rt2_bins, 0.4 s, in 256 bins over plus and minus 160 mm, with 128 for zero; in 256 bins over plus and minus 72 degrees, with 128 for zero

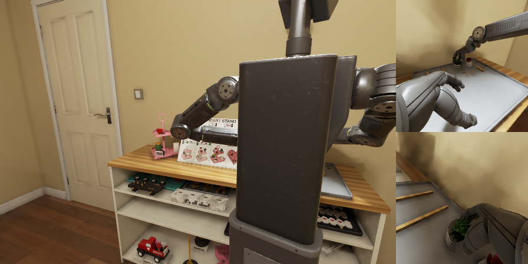R 619 40 41, -18 29 -94, 84 54 1, 40, tips 12 11 105, 20 64 105, 5 63 105, -8 35 47, -18 35 43. L 337 101 101, 2 -64 -77, -100 -1 -2, 59, tips 12 -3 104, 20 -75 106, 6 -75 105, -8 -34 55, -18 -32 50. Base. Camera -604 -107 463, 80 56 -22, 57 -82 -2

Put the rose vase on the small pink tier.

0 89 97 166 128 128 128 176 128 128 128 128 128 128 128 128 128 128 128 128 128 128 128 196 99 129 133 128 124 68 128 128 128 128 128 128 128 128 128 128 128 128 128 128 128 128 128 128
